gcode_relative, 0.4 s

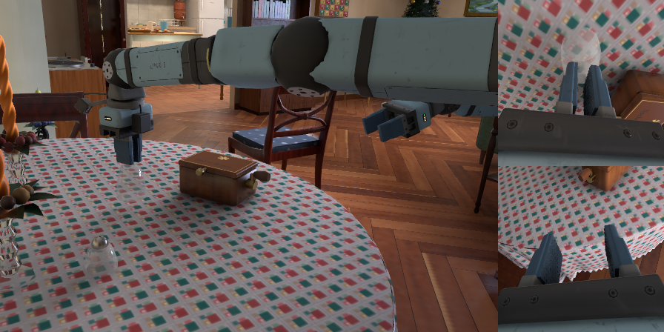R 568 157 924, 27 88 -38, 96 -29 1, 52. L 779 640 866, 0 0 -100, 47 -88 0, 11. Camera -40 901 1142, 78 -53 -33, -55 -84 4

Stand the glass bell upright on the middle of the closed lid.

T2 G91 G1 X-5.4 Y-48.7 Z61.9 A0.0 B0.0 C0.0 S7.9
